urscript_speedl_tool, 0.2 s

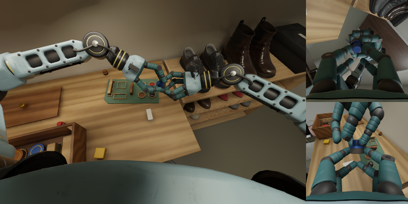R 45 379 281, -91 42 8, 8 0 100, 24, tips 18 -20 131, 19 20 131, -19 7 126, -19 -7 126. L 23 336 270, 83 52 -19, 50 -55 67, 18, tips 19 16 131, 19 -17 132, -19 -16 131, -19 16 131. Base. Camera 1353, 0 87 50, 100 0 0

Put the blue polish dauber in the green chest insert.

speedl(in_tool([0.000, 0.000, 0.000, 0.00, 0.00, 0.00]), a=5) # right
rq_move(234) # right
set_thumb([0.000, 0.000, 0.000]) # right
set_index([0.000, 0.000, 0.000]) # right
set_middle([0.000, 0.000, 0.000]) # right
set_ring([0.000, 0.000, 0.000]) # right
speedl(in_tool([0.000, 0.000, 0.000, 0.00, 0.00, 0.00]), a=5) # left
rq_move(253) # left
set_thumb([0.000, -0.028, -0.012]) # left
set_index([0.000, 0.040, -0.019]) # left
set_middle([0.000, 0.040, -0.018]) # left
set_ring([0.000, -0.043, -0.018]) # left
set_base([0.000, 0.000, 0.00])
